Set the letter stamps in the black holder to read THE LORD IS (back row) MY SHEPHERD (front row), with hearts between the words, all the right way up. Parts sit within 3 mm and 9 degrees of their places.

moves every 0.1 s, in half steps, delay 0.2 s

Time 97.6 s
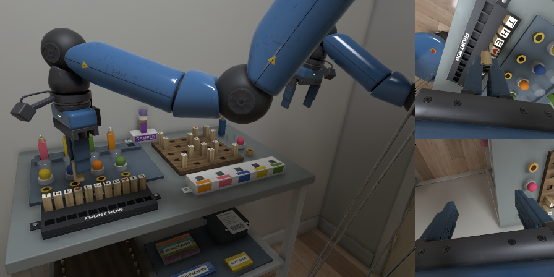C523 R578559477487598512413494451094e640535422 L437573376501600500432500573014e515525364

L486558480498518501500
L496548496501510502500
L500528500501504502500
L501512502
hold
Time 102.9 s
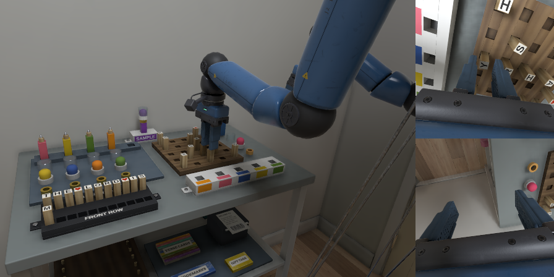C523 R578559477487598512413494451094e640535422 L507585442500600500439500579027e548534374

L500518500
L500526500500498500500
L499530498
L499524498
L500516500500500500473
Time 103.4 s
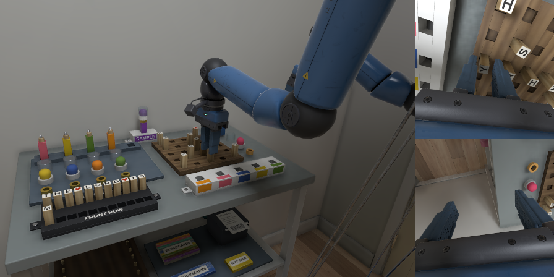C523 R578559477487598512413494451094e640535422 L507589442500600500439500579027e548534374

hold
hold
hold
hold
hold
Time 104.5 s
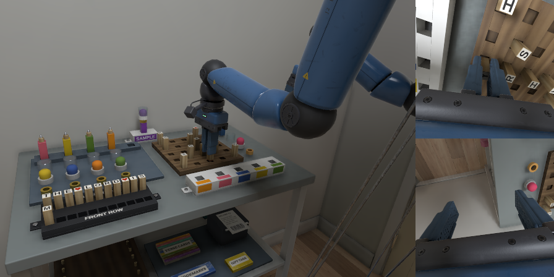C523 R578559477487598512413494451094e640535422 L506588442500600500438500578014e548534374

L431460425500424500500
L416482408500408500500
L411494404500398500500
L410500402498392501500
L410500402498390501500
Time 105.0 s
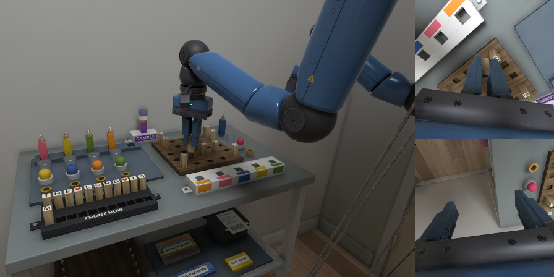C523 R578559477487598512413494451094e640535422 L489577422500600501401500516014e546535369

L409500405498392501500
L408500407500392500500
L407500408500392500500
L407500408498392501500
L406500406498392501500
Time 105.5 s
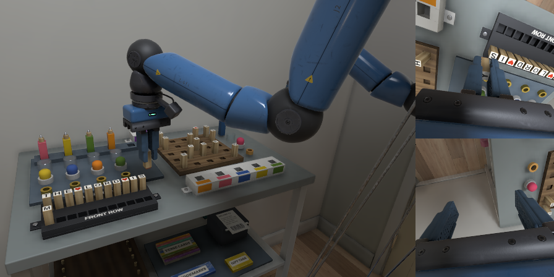C523 R578559477487598512413494451094e640535422 L467577399500600501428501430014e539534367

L405502409498392501500
L408504414498398501500
L416512422498408501500
L437530442499428503500
L460546464501452502500
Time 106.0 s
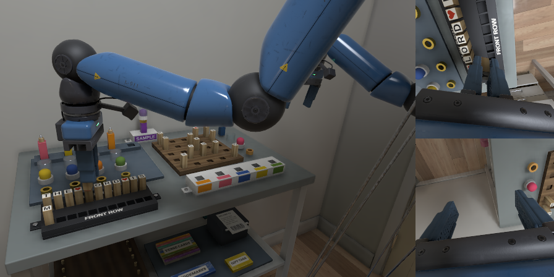C523 R578559477487598512413494451094e640535422 L442578375501600500519500402014e522529364

L481544485501474502500
L494530496
L500514500
hold
hold
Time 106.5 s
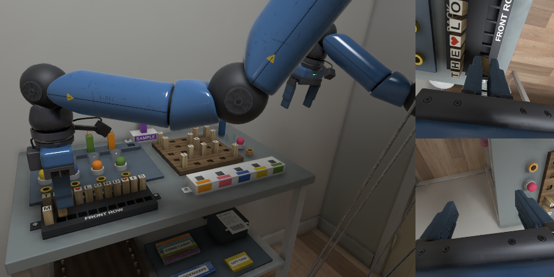C523 R578559477487598512413494451094e640535422 L434587368500600500549500413014e514525361

hold
L497502499
L495504498
L494506496
L496508497
L499510498
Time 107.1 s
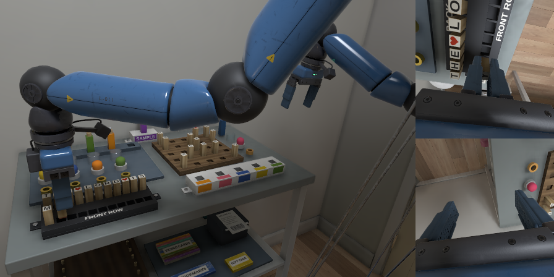C523 R578559477487598512413494451094e640535422 L433588368500600500548500412014e513525361

L500510500
L500510500
L500510500
L500510500
L500506500
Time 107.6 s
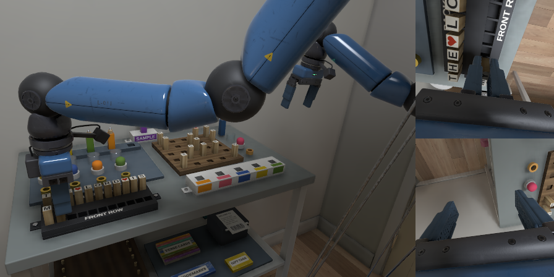C523 R578559477487598512413494451094e640535422 L433591367500600500548500412014e513524361

L500504500500500500513
hold
L500500500
L500500500
hold
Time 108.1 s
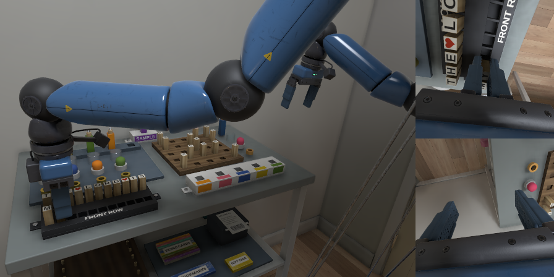C523 R578559477487598512413494451094e640535422 L433593367500600500548500412027e512524361

hold
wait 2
L500488500
L501476502
L507460514500502500500
L518450531500510500503
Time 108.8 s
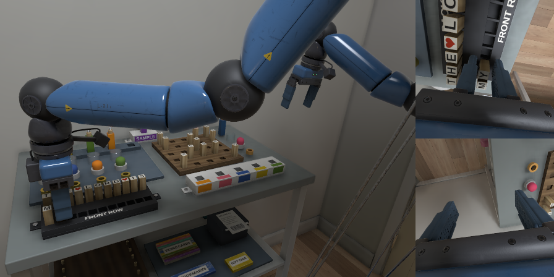C523 R578559477487598512413494451094e640535422 L433592367500600500548500412027e512524361

L533462562500526500500
L548480590500546500500
L554492607500564500500
L556498611500576500500
L556502611500582500500
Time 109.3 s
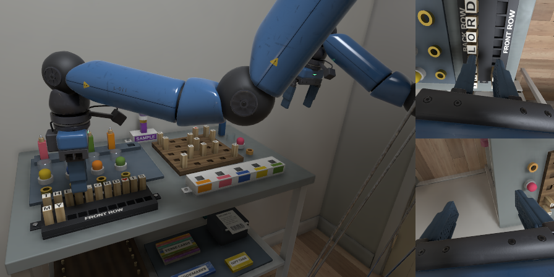C523 R578559477487598512413494451094e640535422 L440582380499600500530500405030e518527365

L556500611500584500500
L558500610500584500500
L556500611500584500500
L556500611502584499500
L556498611502584499500
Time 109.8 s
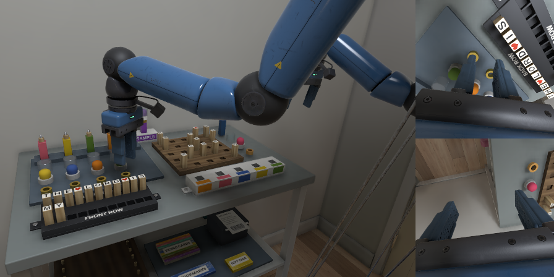C523 R578559477487598512413494451094e640535422 L457582414499600500448499414030e527529376

L556500611500584500500
L556500611500584500500
L555498609500582500500
L557500608501582502500
L558500610503584501500
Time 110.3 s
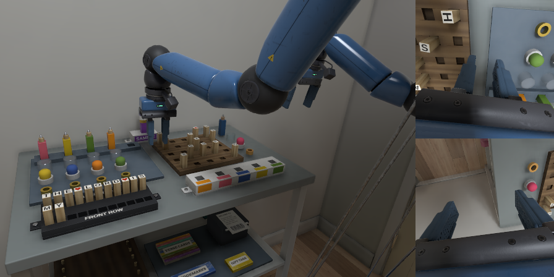C523 R578559477487598512413494451094e640535422 L470582442499600500404499471030e529527386

L555498609502584499500
L553498605500584500500
L550500598501582502500
L541504582501574502500
L532506564500564500500
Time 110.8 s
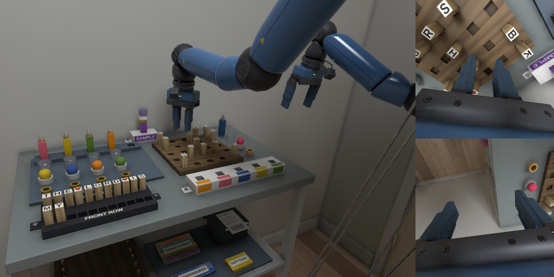C523 R578559477487598512413494451094e640535422 L487582474499600501416499555030e529516407

L520508539500546500500
L510508520503528501500
L504506507
L501502502500502500500
hold
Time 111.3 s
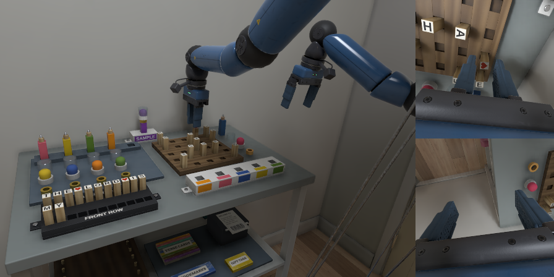C523 R578559477487598512413494451094e640535422 L493584487499600501448498585030e529509416

hold
L499508498
L499518498
L500526500
L500530500
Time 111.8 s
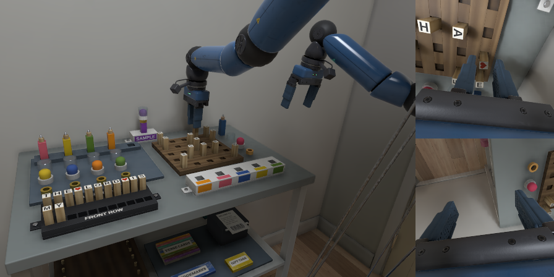C523 R578559477487598512413494451094e640535422 L493585487499600501449499586030e529509417

L500524500
L502516499500498500470
hold
L500500500
hold
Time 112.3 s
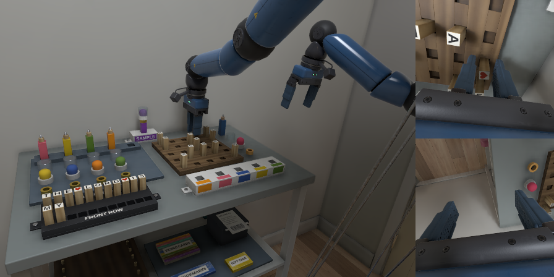C523 R578559477487598512413494451094e640535422 L493592487499600501448499586030e528506419

hold
hold
L500498500
L500488500
L499474498
L499452494500492500500
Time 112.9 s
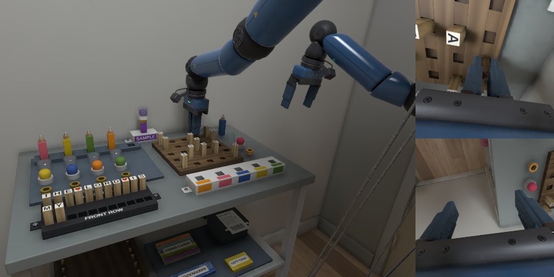C523 R578559477487598512413494451094e640535422 L493592487499600501448499585014e528505419

L494434483500480500500
L479434450502460499500
L463448413501438497500
L453472389499424498500
L446492379499414498500
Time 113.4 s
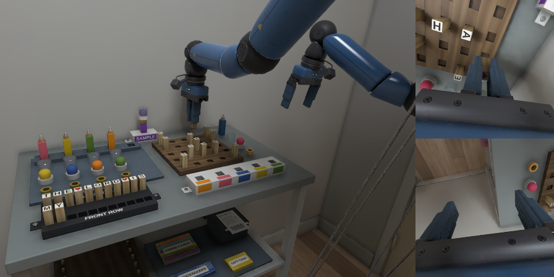C523 R578559477487598511413494451094e640535422 L491579482498600502435497576014e530514411

L444502376499412498500
L445502378499412498500
L446500379499412498500
L446500379499410498500
L447500381499412498500
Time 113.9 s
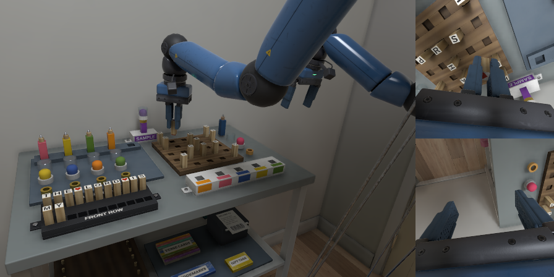C523 R578559477487598512413494451094e640535422 L477575450499600502400499508014e530526390

L447500381499412498500
L445502382499412498500
L445502382497412499500
L444500385498412501500
L444498385498412501500
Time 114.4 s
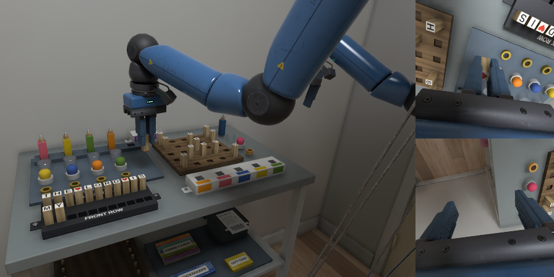C523 R578559477487598512413494451094e640535422 L462575418500600501428501431014e530530376

L442498386500414500500
L442500386500414500500
L443508392497418499500
L450520404497426499500
L464540433498442501500
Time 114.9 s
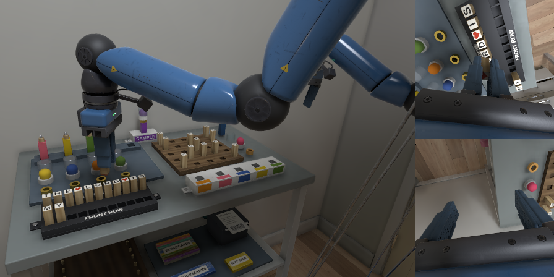C523 R578559477487598512413494451094e640535422 L447575386500600501503501400014e524529367

L479554463499462503500
L491546487501480502500
L497528499500494500500
L501512502
L501504502
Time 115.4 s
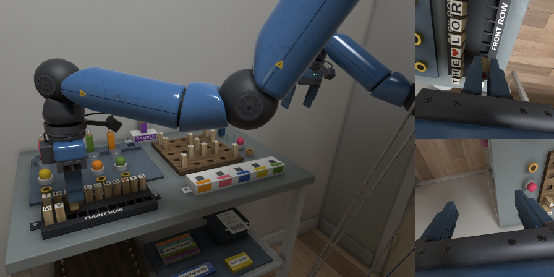C523 R578559477487598512413494451094e640535422 L438586370500600500549500413014e518527362

L500500500
hold
hold
hold
L497502499
L495504498499498503500
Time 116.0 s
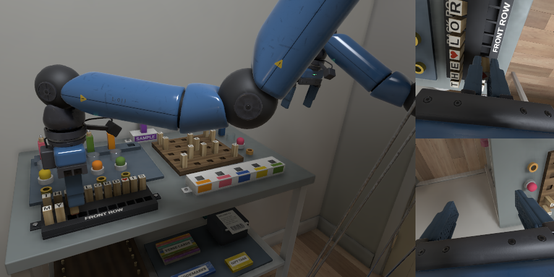C523 R578559477487598512413494451094e640535422 L438587370500600500548500412014e518527362

L494506496
L496508497
L499510498
L499510498
L500510500
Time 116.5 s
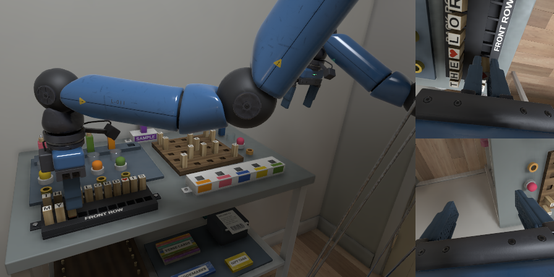C523 R578559477487598512413494451094e640535422 L437589370499600500549500413014e517527362

L500510500
L500510500
L500508500
L500504500500500500513
L500502500
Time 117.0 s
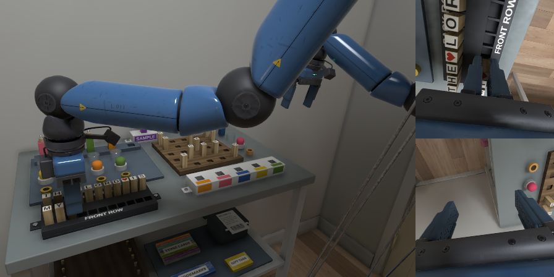C523 R578559477487598512413494451094e640535422 L437592370499600500549500413014e517527362

hold
hold
hold
L502500499
hold
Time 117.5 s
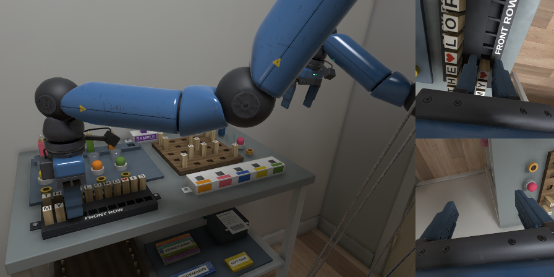C523 R578559477487598512413494451094e640535422 L437593370499600499549500413027e517526362

hold
L500490500
L501480502
L505466506500502500500
L513454516500508500500
L527458540500526500500
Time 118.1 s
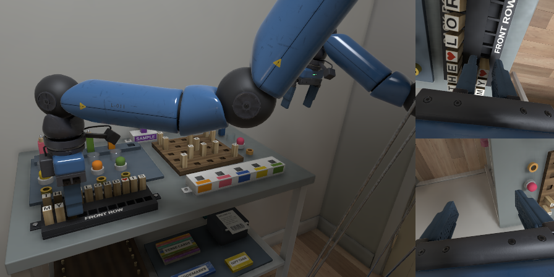C523 R578559477487598512413494451094e640535422 L437591370499600500549500413027e517527362

L545472562500546500500
L554488576498570501500
L556496579497588499500
L557500581499598498500
L556500579499600498500
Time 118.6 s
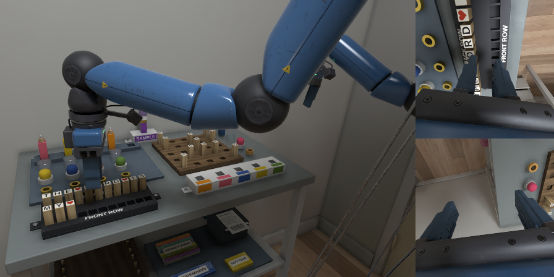C523 R578559477487598512413494451094e640535422 L448582385498600499508499400027e527531367

L558502579499600498500
L557500581499602498500
L557500581499602498500
L557500581501600497500
L557500579501600497500
